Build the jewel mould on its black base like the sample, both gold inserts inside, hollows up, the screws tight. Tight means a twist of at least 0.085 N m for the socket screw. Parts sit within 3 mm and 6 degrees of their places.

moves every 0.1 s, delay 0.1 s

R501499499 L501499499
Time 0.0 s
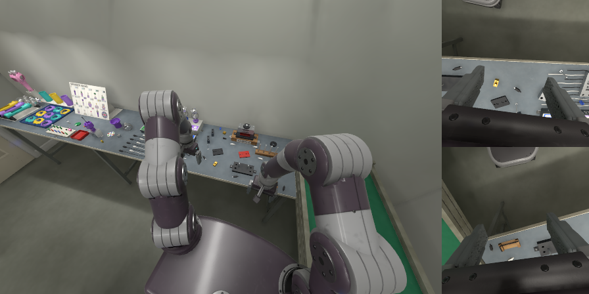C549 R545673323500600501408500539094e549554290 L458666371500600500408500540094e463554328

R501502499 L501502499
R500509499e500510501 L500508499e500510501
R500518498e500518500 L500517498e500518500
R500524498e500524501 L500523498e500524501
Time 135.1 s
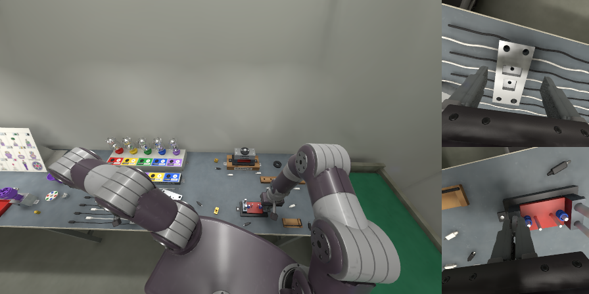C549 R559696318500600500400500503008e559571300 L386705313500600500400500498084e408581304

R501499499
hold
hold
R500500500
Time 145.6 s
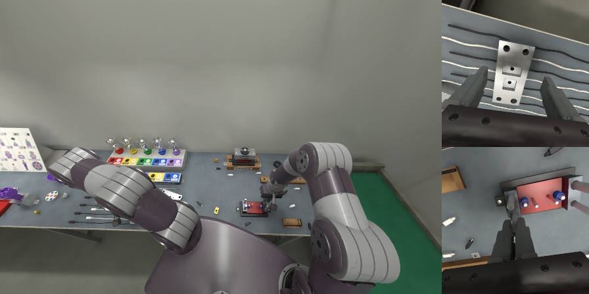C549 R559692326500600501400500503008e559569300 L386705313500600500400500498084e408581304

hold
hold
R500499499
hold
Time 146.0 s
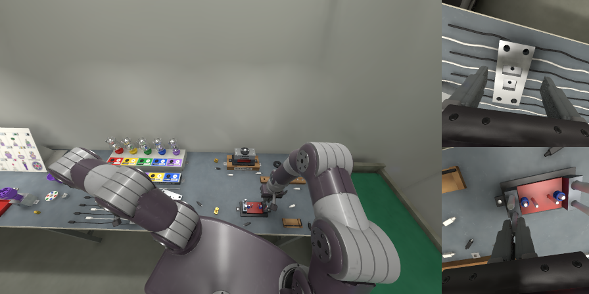C549 R559692326500600501400500503008e559569300 L386705313500600500400500498084e408581303

hold
hold
R501500499
R501501499
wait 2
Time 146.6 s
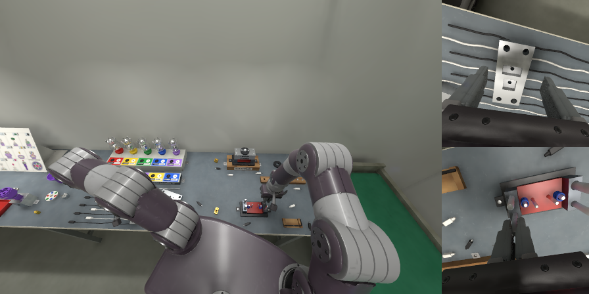C549 R559693326500600500400500503008e559570300 L386705313500600500400500498084e408581303

R500499500
hold
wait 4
R500498500
hold
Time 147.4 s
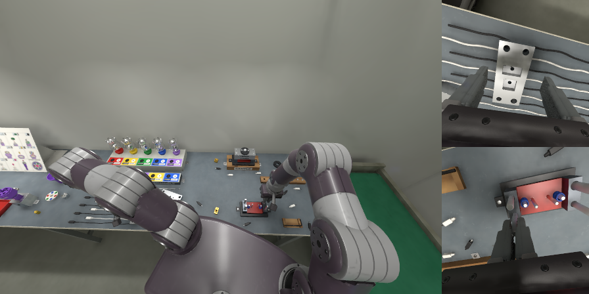C549 R559692326500600500400500503008e558570300 L386705313500600500400500498084e408581304

R501498500
R501499500
R501501500
R501504500
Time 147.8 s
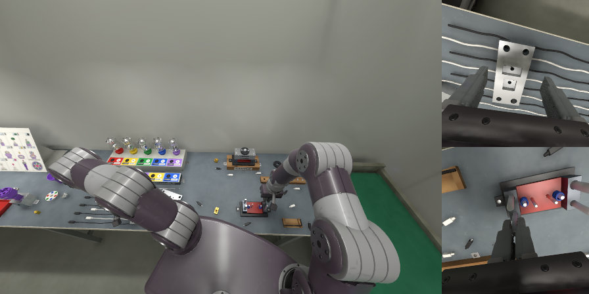C549 R559692326500600500400500503008e559569300 L386705313500600500400500498084e408581304

R501505500
R501499500
hold
hold
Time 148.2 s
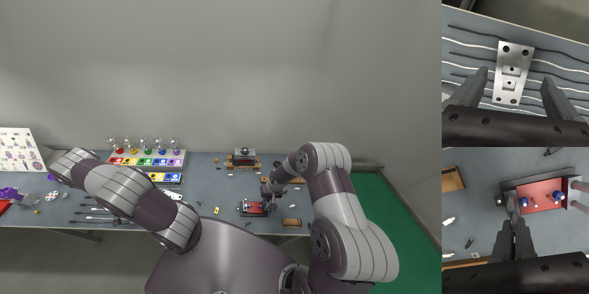C549 R559692326500600501400500503008e559569300 L386705313500600500400500498084e408581304

hold
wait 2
R500500500
hold
hold
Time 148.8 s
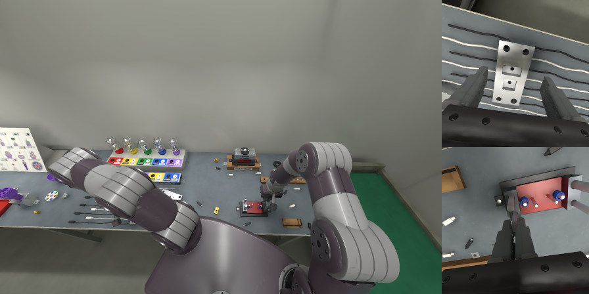C549 R559692326500600500400500503008e558570300 L386705313500600500400500498084e408581304

R501501499
R501501498
R501502497
R502502498
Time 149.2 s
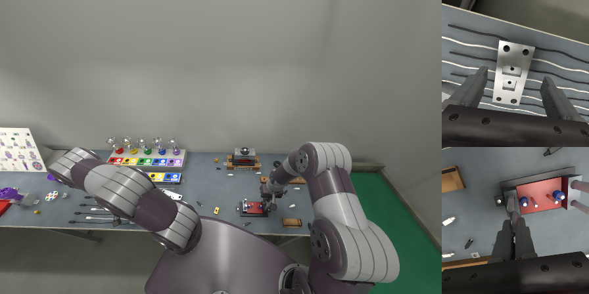C549 R559692326500600501400500503008e559569300 L386705313500600500400500498084e408581304

hold
R502502500
hold
R501502500
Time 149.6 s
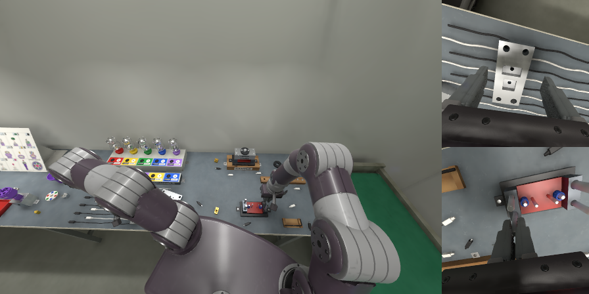C549 R559692326499600501400499503008e559570300 L386705313500600500400500498084e408581304

R500502500
R499502500
R499502499
R500502498
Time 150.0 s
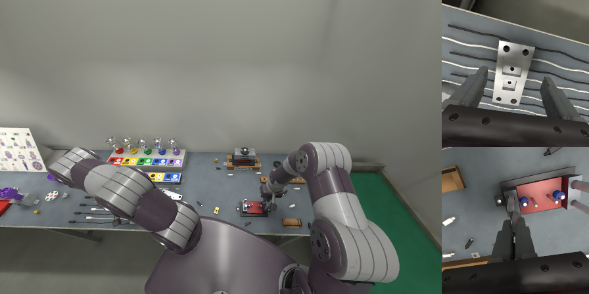C549 R559692326500600500400500503008e558570300 L386705313500600500400500498084e408581304

hold
hold
R501503499
R501504499
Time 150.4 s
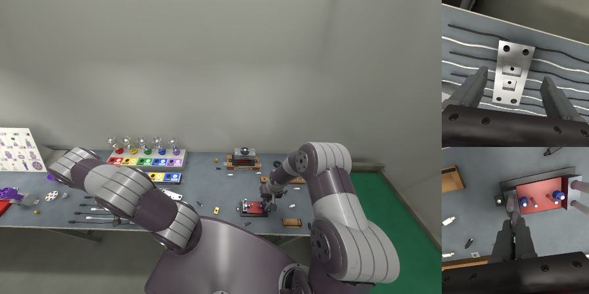C549 R559692326500600501400500503008e558569300 L386705313500600500400500498084e408581304

R501506499
R501509499
R501500499
hold
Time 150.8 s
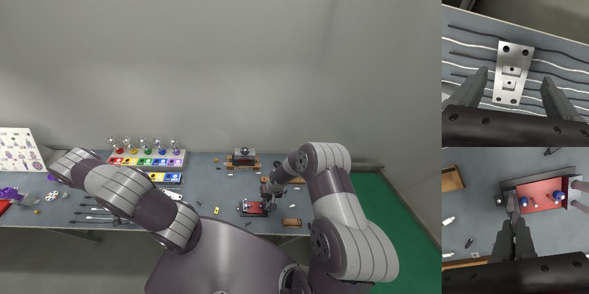C549 R559693326500600501400500503009e559570301 L386705313500600500400500498084e408581304

hold
hold
hold
hold
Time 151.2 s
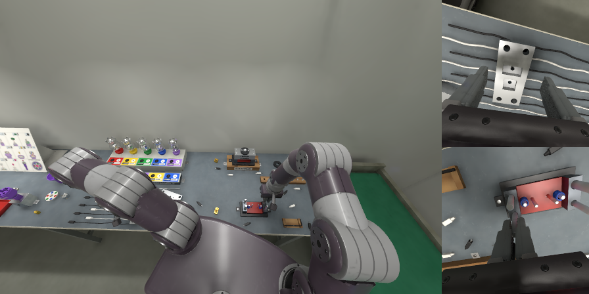C549 R559692326500600501400500503008e558570300 L386705313500600500400500498084e408581303

hold
R501500499
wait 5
R501500498
hold
hold
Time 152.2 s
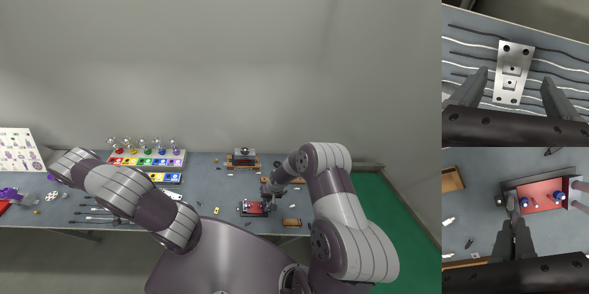C549 R559693326500600501400500503008e559570300 L386705313500600500400500498084e408581303

hold
hold
hold
hold
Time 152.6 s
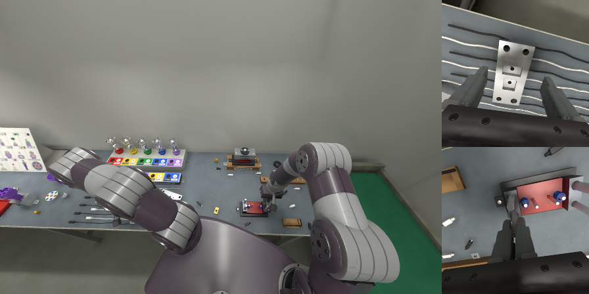C549 R559693326500600501400500503008e559570300 L386705313500600500400500498084e408581303

R500499500
R500500501
R501503500
R501504500
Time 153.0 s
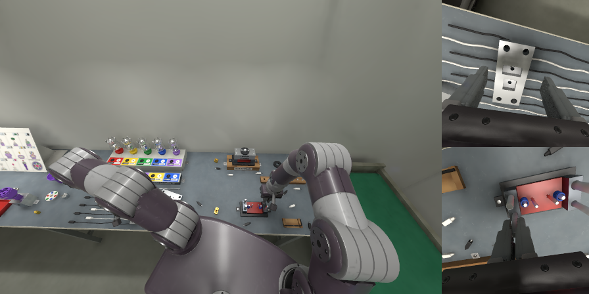C549 R559693326500600500400500503008e559570301 L386705313500600500400500498084e408581304

R501504500
R501504500
R501505500
R501505500
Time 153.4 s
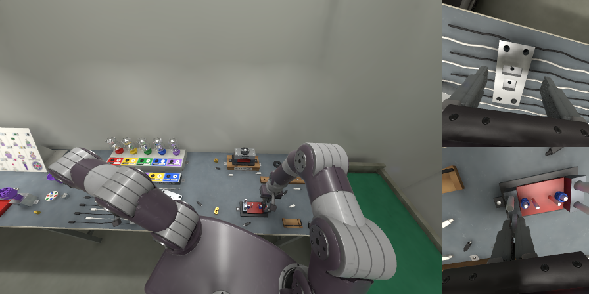C549 R559695326500600500400500503008e559572301 L386705313500600500400500498084e408581304

R501504500
R501504500
R501504499
R500505499
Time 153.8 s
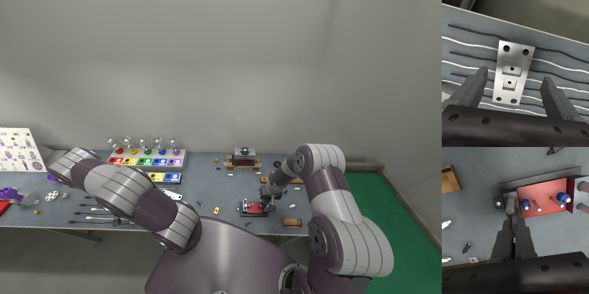C549 R559697326500600500400500503008e559573302 L386705313500600500400500498084e408581304

R501507499
R501500500
hold
hold
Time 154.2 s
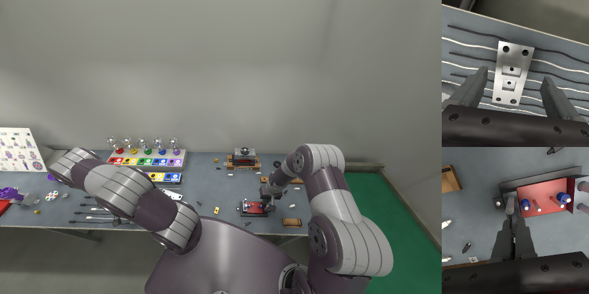C549 R559697326500600501400500503008e559573303 L386705313500600500400500498084e408581304

hold
hold
hold
R501500499500500500533 L502503504500500500488
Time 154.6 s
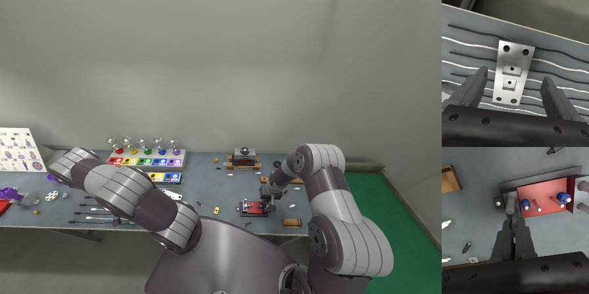C549 R559697326500600500400500503008e559573302 L386705313500600500400500498084e408581304

R501498499 L504508509
R500489499 L504516510
R500479499 L503522508500501500500
R501473498 L502521503
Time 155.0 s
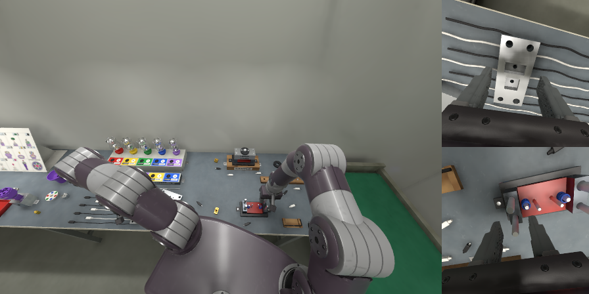C549 R559694326500600500400500503041e558570300 L387710316500600500400500498072e407587307

R504472496500498500500 L501515500
R515477491500490500500 L501507499
R528483485500481500500
R543489477500472501500
